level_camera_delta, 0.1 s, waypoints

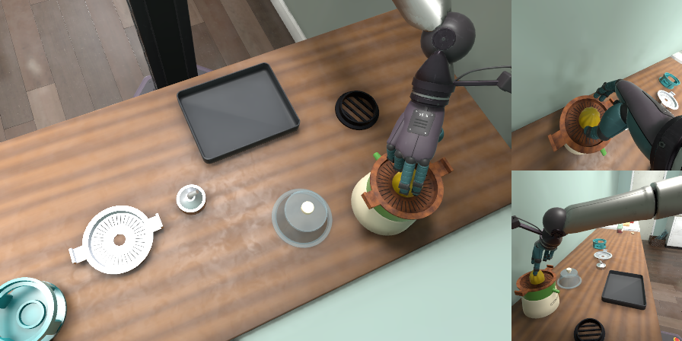R 332 651 270, 28 94 -21, -50 -4 -87, 64, tips 15 7 124, 23 86 126, 6 87 126, -10 40 66, -21 39 60. Camera 847, 4 92 38, 100 -5 0

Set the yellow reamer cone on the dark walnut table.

R500504499500500500501t500500500i500500500m500500500r500501499l500500500
